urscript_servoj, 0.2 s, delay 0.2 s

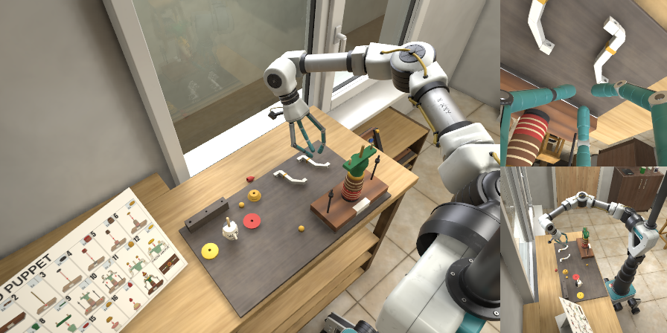R joints 105 41 -119 66 -69 102 -70, 528 -309 102, -46 -10 -88, 3 -100 9, 22, tips 0 -17 199, 15 8 199, -15 8 199. Torso joints 313. Base. Camera 67 329 950, 51 -40 -76, -68 -73 -7
servoj([1.8303, 0.7151, -2.0699, 1.1556, -1.2072, 1.7796, -1.2203])
rq_move(223)
set_thumb([0.000, -0.017, 0.199])
set_index([0.015, 0.008, 0.199])
set_middle([-0.015, 0.008, 0.199])
set_torso([0.313])
set_base([0.000, 0.000, 0.0000])

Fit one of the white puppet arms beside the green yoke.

servoj([1.7356, 0.6355, -2.0762, 0.9495, -1.2305, 1.7866, -1.5673])
set_middle([-0.014, 0.008, 0.199])
